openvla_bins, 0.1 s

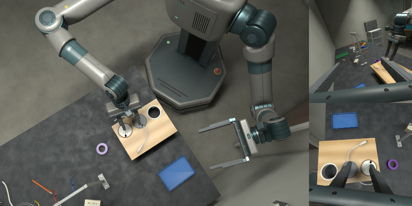R -101 92 1234, 15 58 80, -94 33 -6, 57. L 193 168 1042, -94 30 16, -24 -92 32, 128. Base. Camera 1365, -1 -22 -98

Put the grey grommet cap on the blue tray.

134 125 129 127 127 119 119 128 128 128 128 128 128 255 128 128 128
